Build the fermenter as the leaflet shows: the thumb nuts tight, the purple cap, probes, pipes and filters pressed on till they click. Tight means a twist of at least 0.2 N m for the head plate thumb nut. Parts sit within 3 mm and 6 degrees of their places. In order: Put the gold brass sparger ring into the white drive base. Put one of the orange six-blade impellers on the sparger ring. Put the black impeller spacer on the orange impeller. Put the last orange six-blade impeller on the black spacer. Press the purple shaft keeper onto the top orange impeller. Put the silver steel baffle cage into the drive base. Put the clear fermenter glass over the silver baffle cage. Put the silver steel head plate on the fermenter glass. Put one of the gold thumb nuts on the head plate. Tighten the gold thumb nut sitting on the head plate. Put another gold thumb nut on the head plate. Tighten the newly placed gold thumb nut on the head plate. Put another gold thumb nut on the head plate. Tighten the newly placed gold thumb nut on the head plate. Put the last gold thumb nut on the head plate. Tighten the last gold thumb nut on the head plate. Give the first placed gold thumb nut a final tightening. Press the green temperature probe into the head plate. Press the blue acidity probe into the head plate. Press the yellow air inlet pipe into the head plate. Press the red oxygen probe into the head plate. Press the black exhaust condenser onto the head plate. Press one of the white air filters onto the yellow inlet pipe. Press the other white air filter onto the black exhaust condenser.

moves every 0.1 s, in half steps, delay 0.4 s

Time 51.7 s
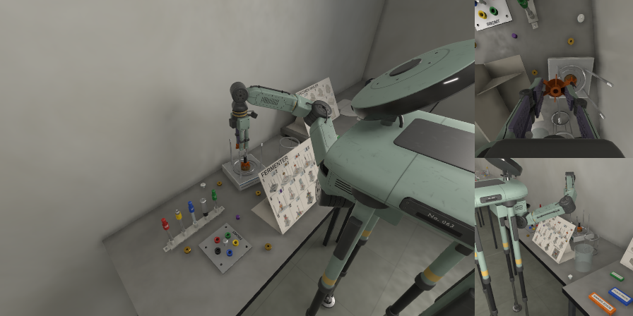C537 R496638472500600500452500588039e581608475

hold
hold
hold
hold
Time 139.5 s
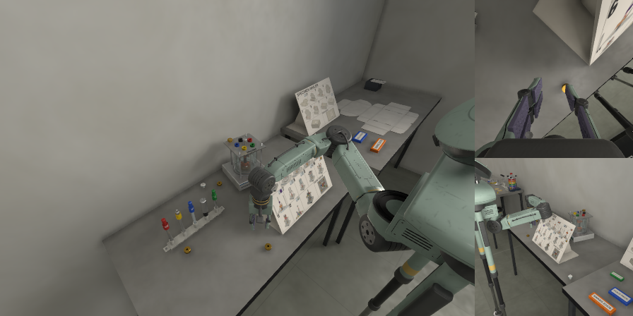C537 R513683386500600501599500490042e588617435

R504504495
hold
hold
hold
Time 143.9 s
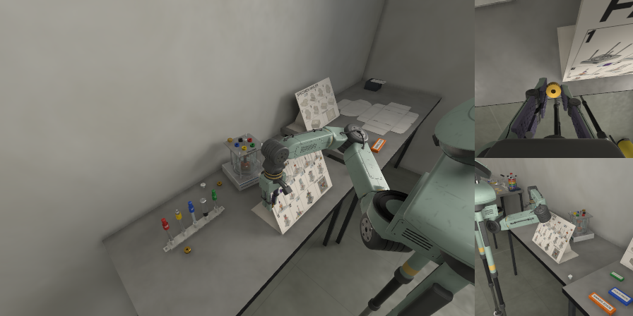C537 R523659399499600500580501560024e604616436

R503438567502460499500e506470487
R502446570503462501500e497488495
R499458579500460500500e497488495
R497470590500460500500e496482493
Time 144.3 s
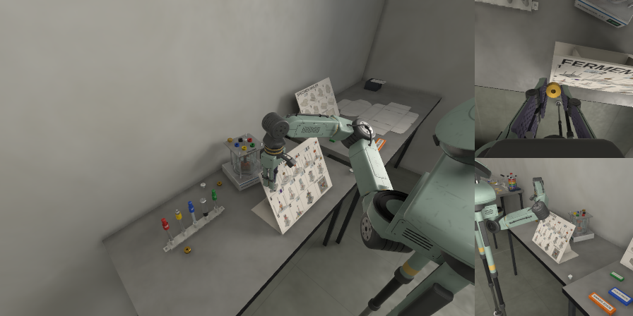C537 R524642411500600500560500580024e607609434

R495486599503462501500e490496499
R494504604503462501500e484510505
R493518607502460499500e484502501
R493522603503460501500e482500502
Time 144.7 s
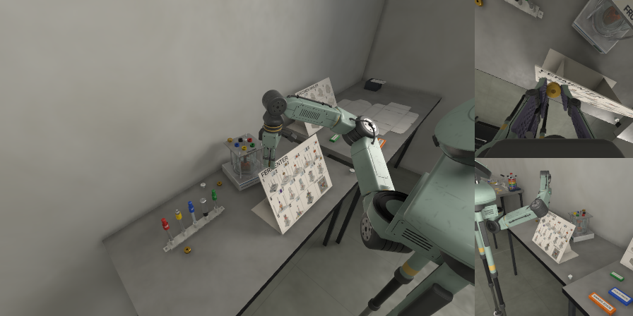C537 R524630427500600499534501594024e607605432

R494524597504462502500e480512506
R494530597503462501500e468520509
R493532595502462499500
R493532593503462501500
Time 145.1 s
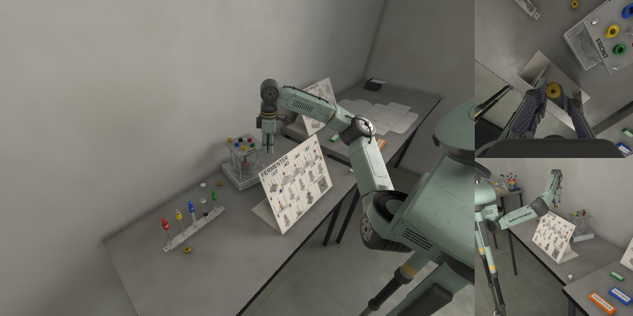C537 R523630448501600499506501600024e604605432

R494534590503462501500
R495534584503464501500
R494530564503472501500
R496522545503478501500
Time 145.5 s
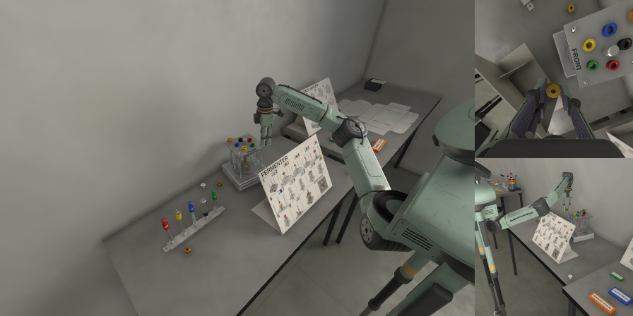C537 R522635469500600499477501597024e597608433

R496510524
R498504508
hold
hold
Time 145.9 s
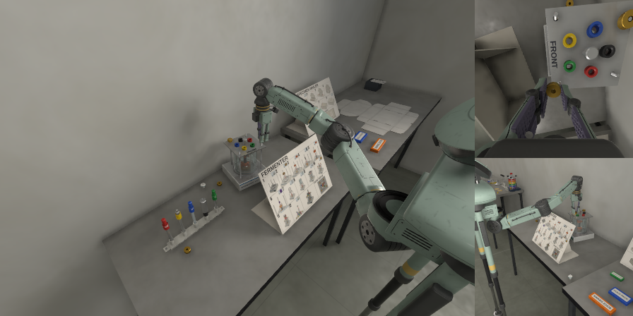C537 R521642486500600499454501589024e587612434

R503508498
R505518497
R503530498e520510506
R501536497
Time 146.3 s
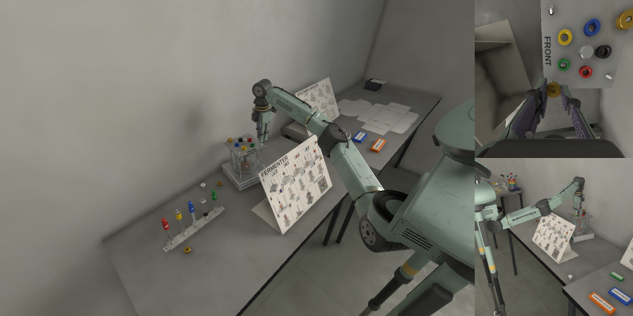C537 R521643489500600500450500586024e585613434

R499526498
hold
hold
R501504502500544500500
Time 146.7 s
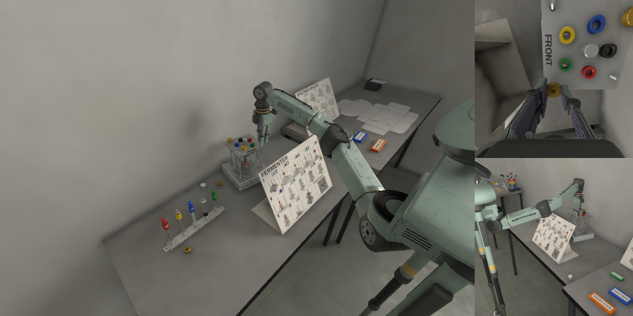C537 R522647489500600500450500586024e588615435

R501504502500588500500
R501504502500606500500e502496499
R500504500500610500500
R500504500500608500500
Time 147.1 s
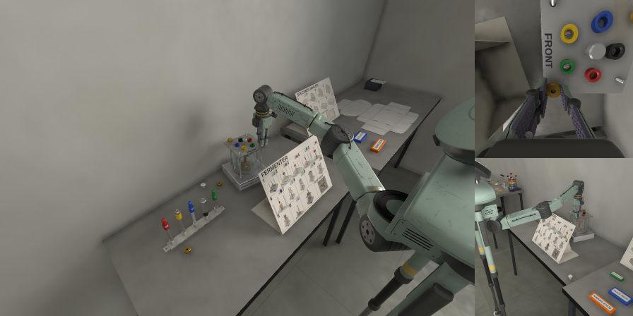C537 R522649488500600500450500586024e590616435

R498504501500608500500e503498498
R498504501500608500500
R499504503500610500500e501492497
R499504503500608500500
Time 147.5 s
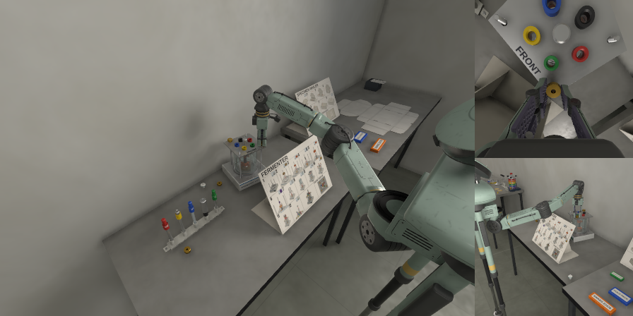C537 R522649488500600500518500598024e590615435

R499504503500612500500
R498504501500610500500e502496499
R499504503500610500500
R499504503500610500500
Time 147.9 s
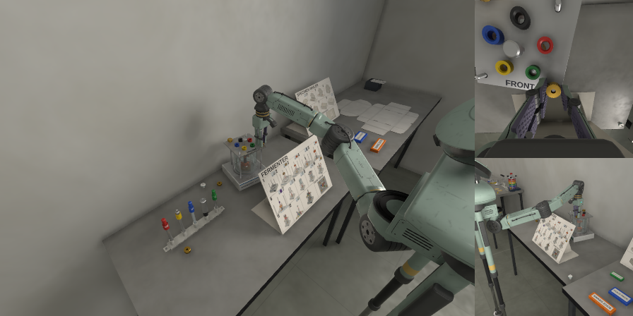C537 R522650488500600500582500557024e590615435

R499504503500608500500e503498498
R499504503500608500500
R499504503500610500500e501492497
R499504503500610500500
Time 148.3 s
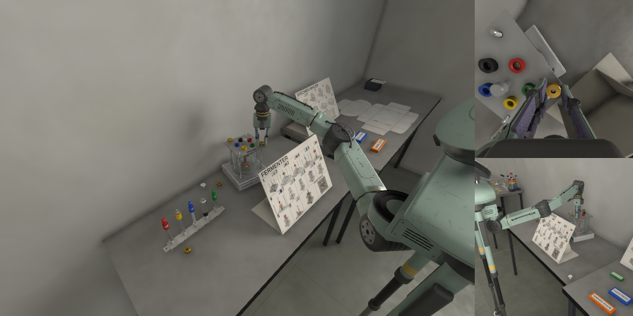C537 R522650488500600500598500480024e590614435

R501504504500608500500
R501504504500610500500e502496499
R501504504502596499510
R501504504502520499508
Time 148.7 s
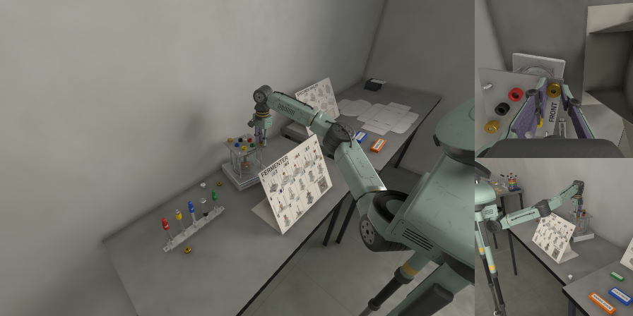C537 R522650488500600500554500416024e590613434

R501504504500438500500e500502500
R500500500500398500500
R499498498500388500500
R500500500500388500500e499506503
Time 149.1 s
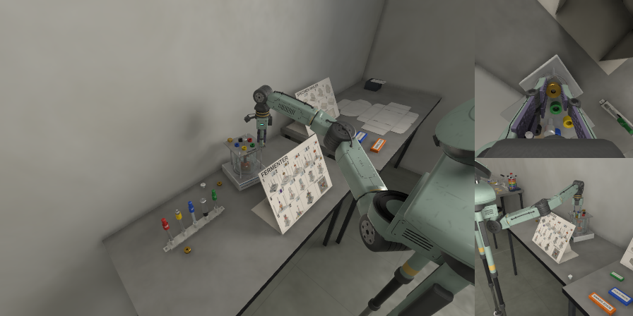C537 R522650488500600500482500402025e590612434

R500502500500390500500
R500498500500390500500e500502500
R500498500500388500500
R498500501500386500500
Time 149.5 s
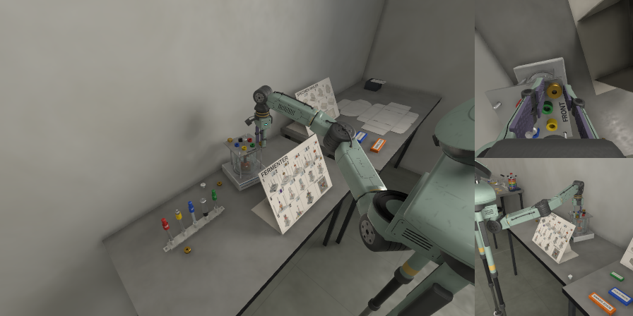C537 R522650488500600500542500409034e590613434

R500502500500386500500e498502501
R500502500500388500500
R500498500502390499500
R500500500500388500500e498502501
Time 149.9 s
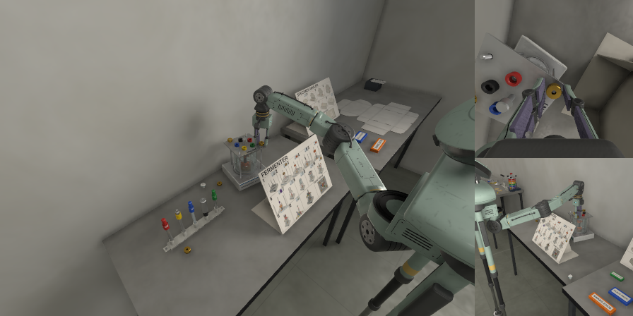C537 R522650489500600500595500468032e590614435

R500500500500388500500
R500500500500390500500
R500502500502386499500e499506503
R500500500500388500500
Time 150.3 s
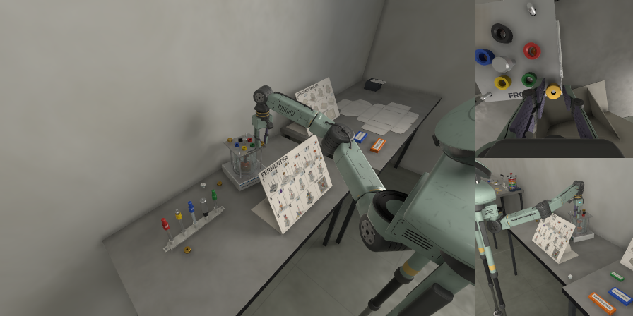C537 R522650489500600500587500549032e590615435

R500500500500386500500e500502500
R500502500500386500500
R500500500500386500500e497496499
R500500500500388500500
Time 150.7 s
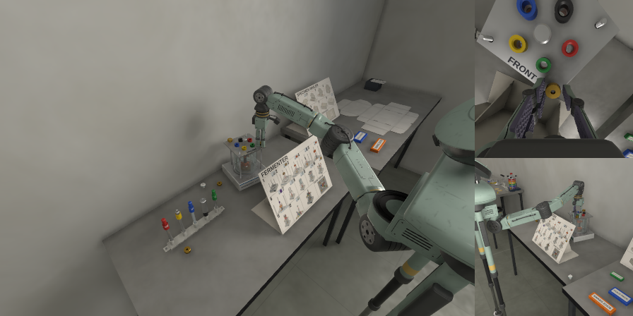C537 R522650489500600500523500597032e590616435

R500498500502386499500
R500500500502390499500
R499500498500386500500e498498501
R500502500500388500500
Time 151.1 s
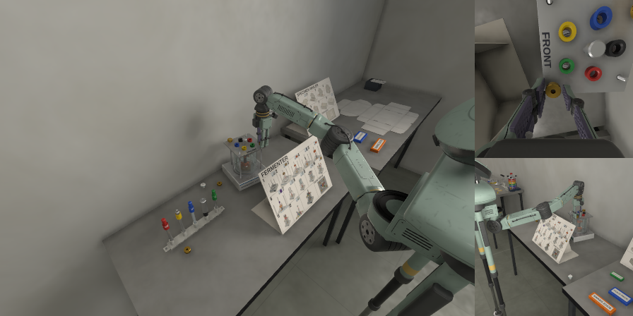C537 R522650489500600500444500583032e590616435

R500500500500386500500
R500500500500386500500e498502501
R500500500500404500479
R500500500500482500500
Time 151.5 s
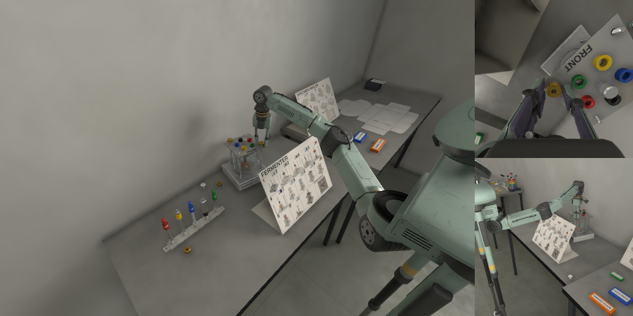C537 R522650489500600500401500515032e589617436

R500500500500564500500e500496500
R500500500500606500500
R501500502500614500500
R501500502500614500500e502496499
